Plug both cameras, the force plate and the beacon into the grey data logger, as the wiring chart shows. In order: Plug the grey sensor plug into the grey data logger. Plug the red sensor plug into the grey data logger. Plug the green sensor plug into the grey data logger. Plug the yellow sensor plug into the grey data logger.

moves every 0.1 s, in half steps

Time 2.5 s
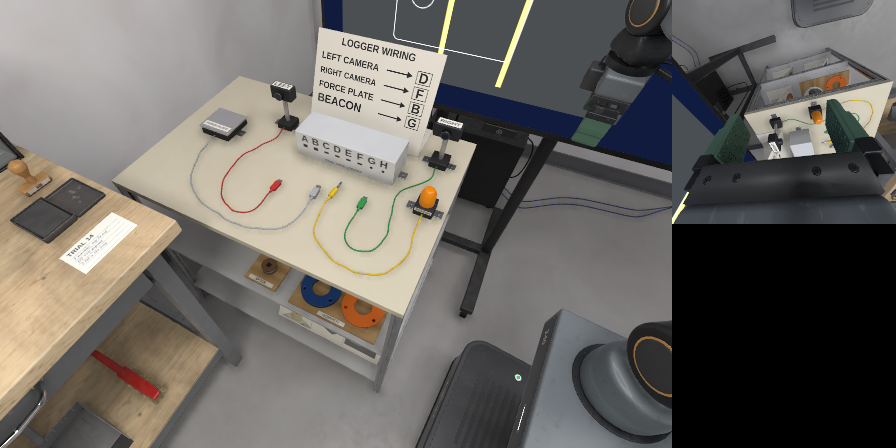C553 R613605381500600499446500416094e620551297

hold
B500500502
B501500509
B502500518
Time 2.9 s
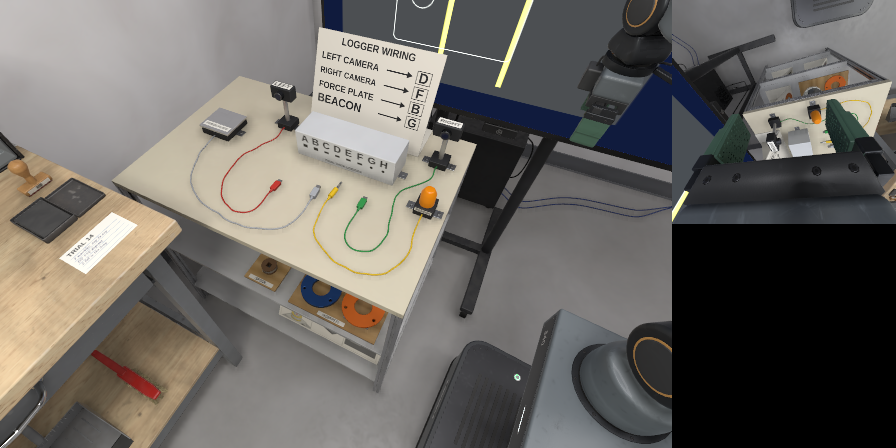C553 R611605380500600499448499415094e619551297

B502500527
B503500535
B504500543
R498500500 B505500550
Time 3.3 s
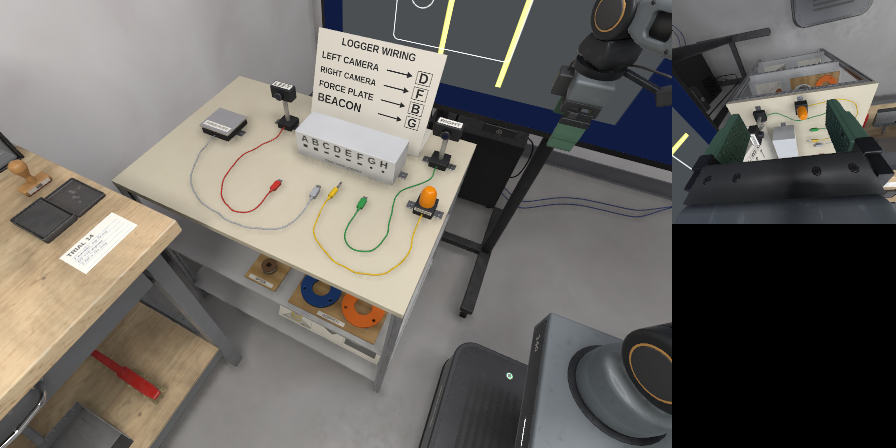C553 R597605378500600499458499409094e616551296

R498500498 B505500556
B506500562
B507500567
B507500571
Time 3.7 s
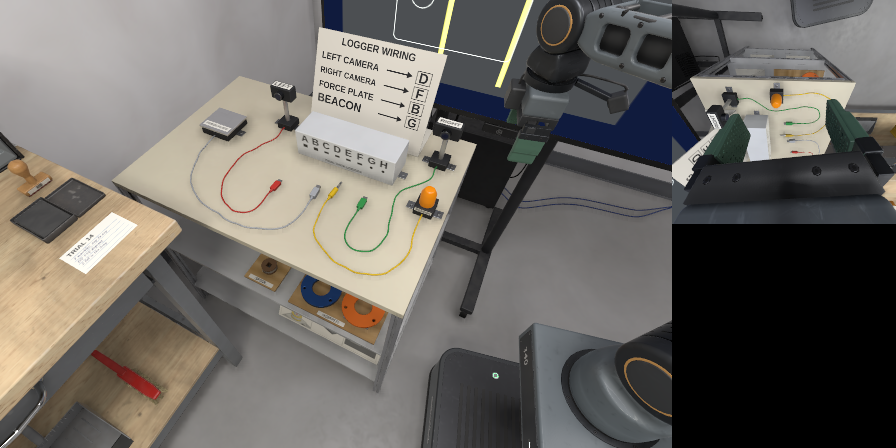C553 R576605370500600499477500403094e610551293

B507501576
B507501579
R498500500 B507501580
B508501580
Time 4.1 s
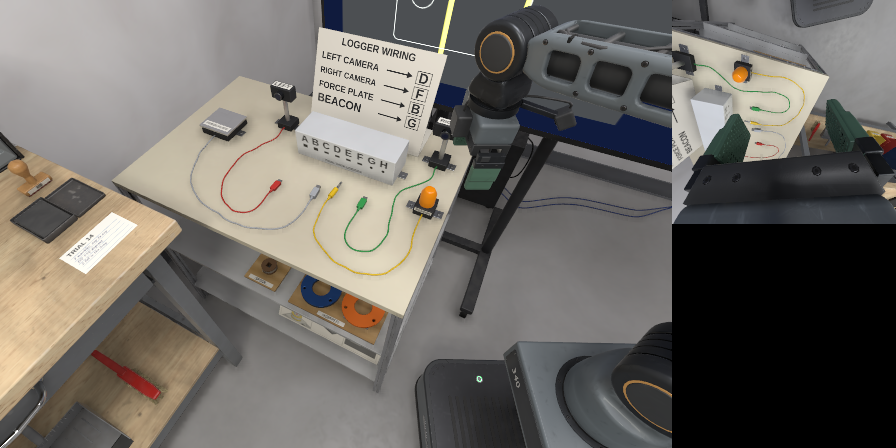C553 R552605355501600499501499400094e604551289

B508501580
B508501580
B507501578
B507501574
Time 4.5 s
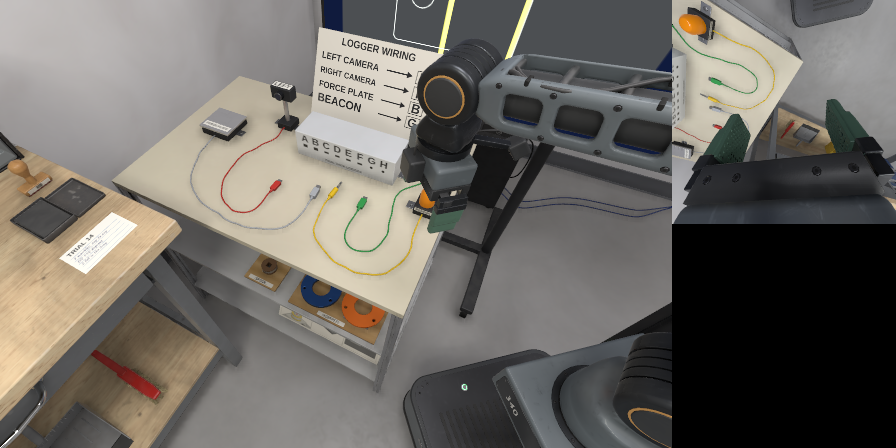C553 R532605334501600500525500403094e598551283

B507501570
B506501566
B505501561
B505501554
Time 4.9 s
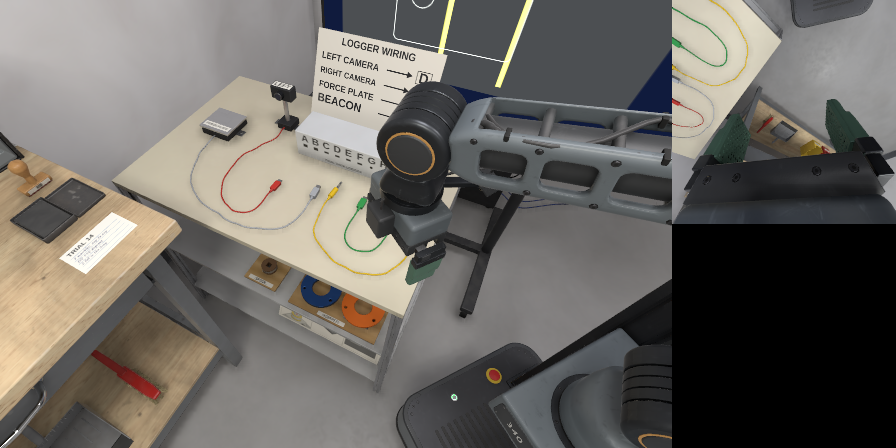C553 R521605316501600500542500409094e595551277

B505500547
R500500502 B504500539
B503500532
B502500524
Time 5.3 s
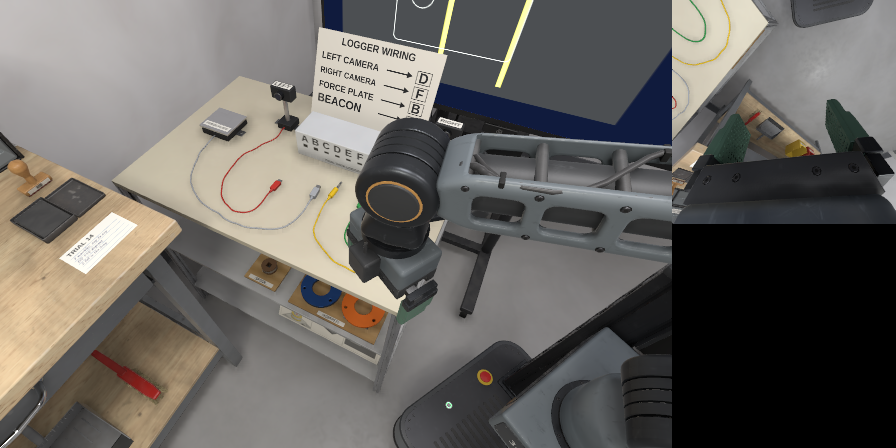C553 R515605302501600500554500416094e593551273

B501500516
R500500502
B502500499
B507500493
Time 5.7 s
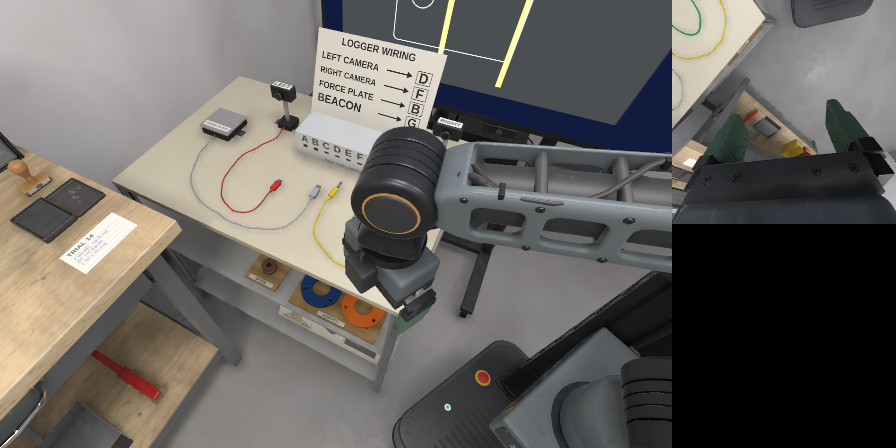C553 R514605300501600500555500417094e593551272

B514500486
B521500479
R500500500 B526500473
B532499467
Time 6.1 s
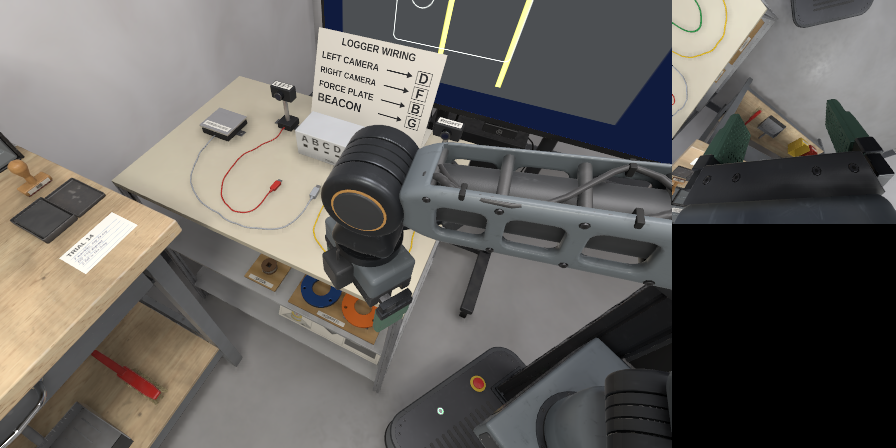C553 R507605301501600500550500413094e586551268

B538499461
B543498459
B548498454
B553498450
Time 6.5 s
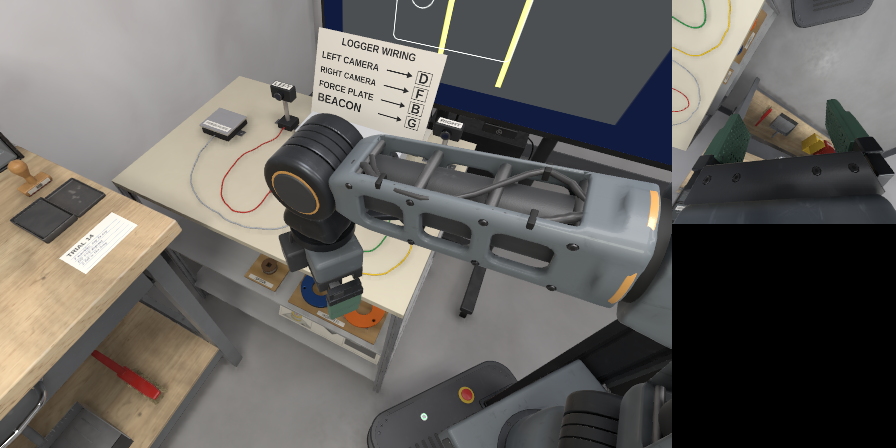C553 R494605305501600500538500407094e569551263

B557497447
B560497442
R500500502 B563496440
B566496438
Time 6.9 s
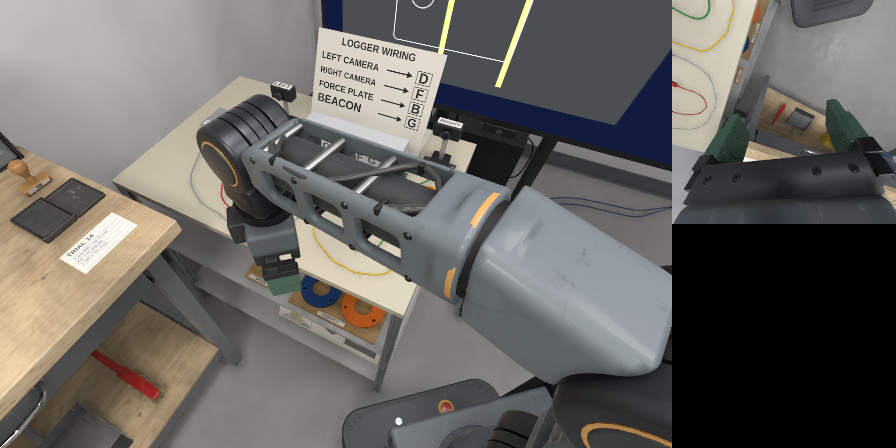C553 R478605314501600500520500402094e544551259

B568496437
B570495435
B571495433
B571495436
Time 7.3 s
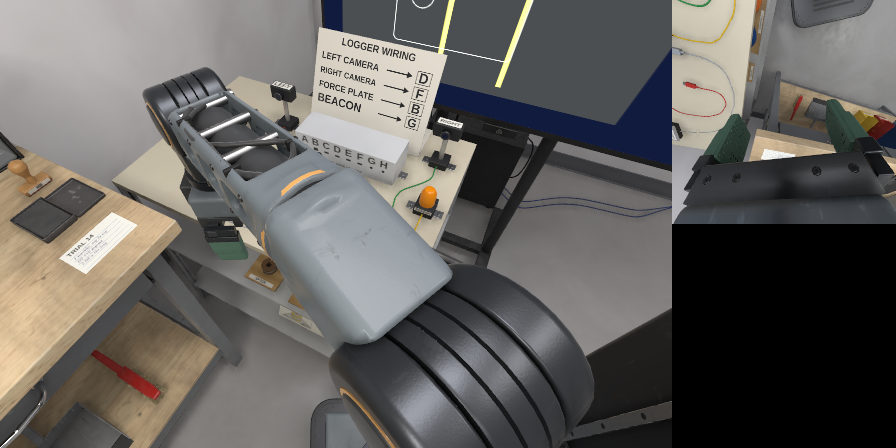C553 R461605328500600500500500400094e515551260

B571495437
B571495436
B570495437
B568496438
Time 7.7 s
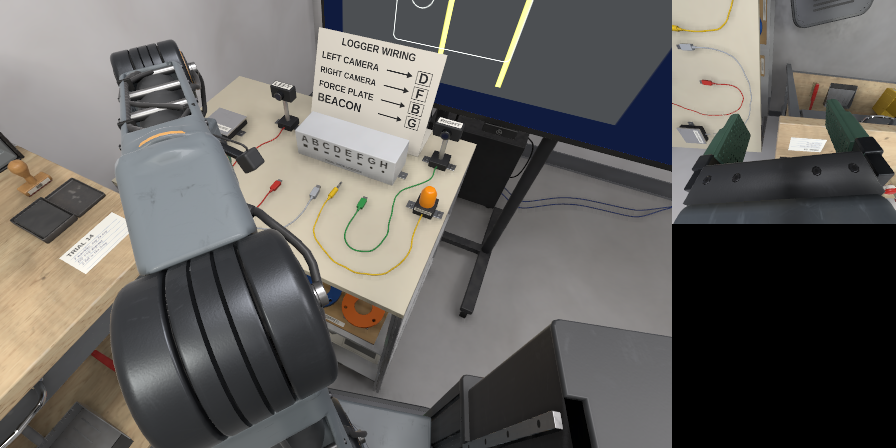C553 R447605344500600499480500402094e486551267

B566496441
B563496442
B560496444
B556497450
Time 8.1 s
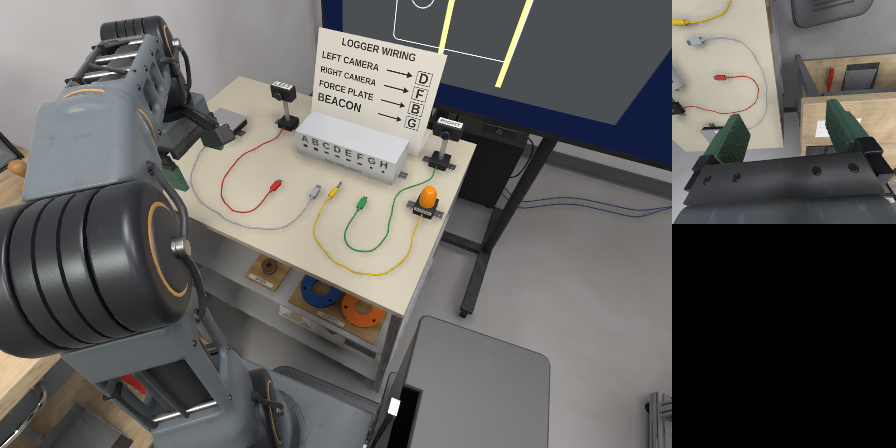C553 R438605361500600499462500407094e462551278

B551497454
B546497458
B542498462
B537498469
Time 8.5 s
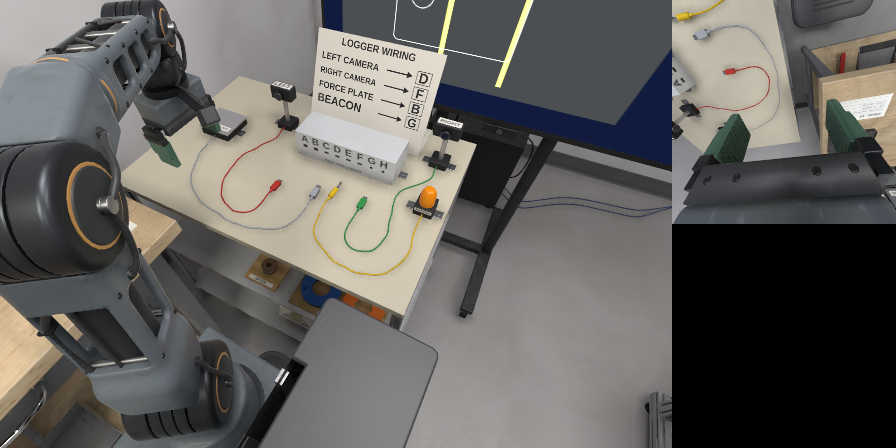C553 R432605374500600499451499413094e445551289

B531498472
B525499478
R500500500 B519499486
R498500498 B513499491
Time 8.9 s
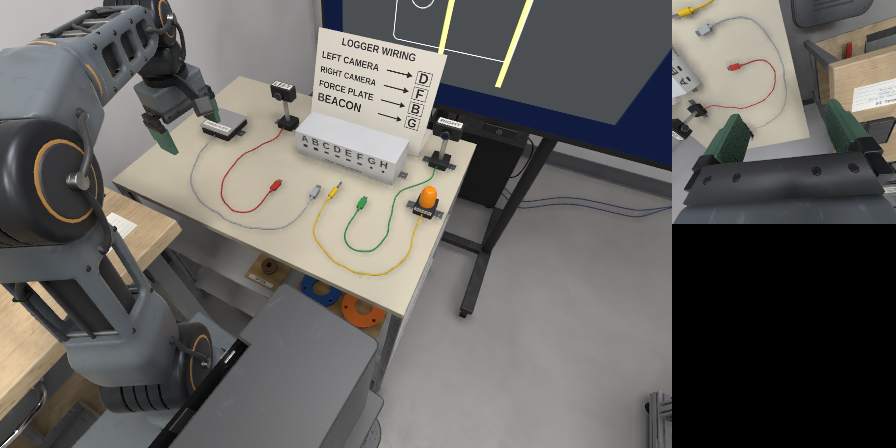C553 R430605381500600499445499416094e436551297

B507499494
hold
hold
hold
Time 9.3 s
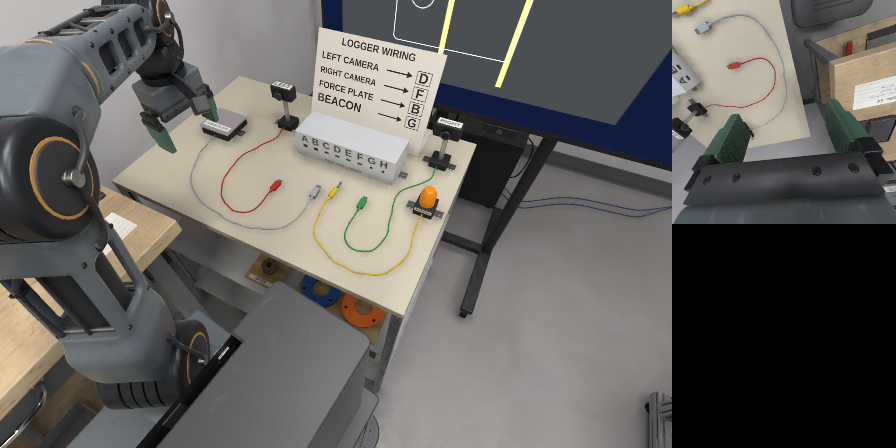C553 R430605381500600499445500417094e435551298

hold
R513512506500512500460 B500500500
R529526513500528500460
R544542521500542500460
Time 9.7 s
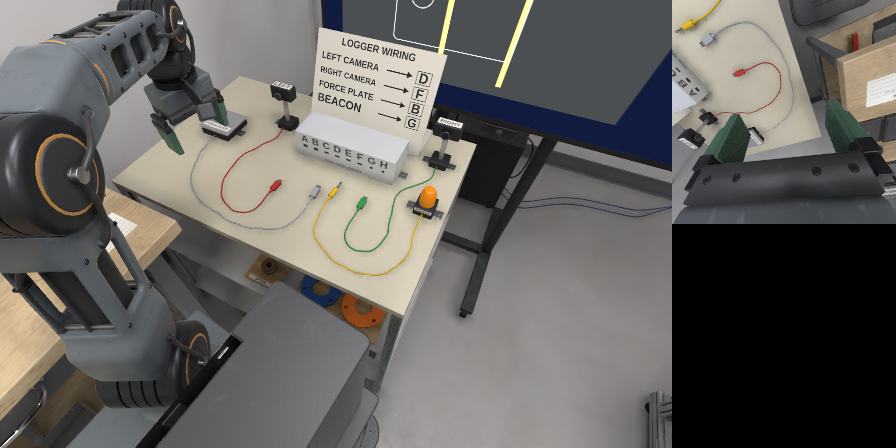C553 R434609383500600499433499425089e435551299

R555554525500552500500
R560560528500558500460
R562558528500560500460
R562558528502560500462
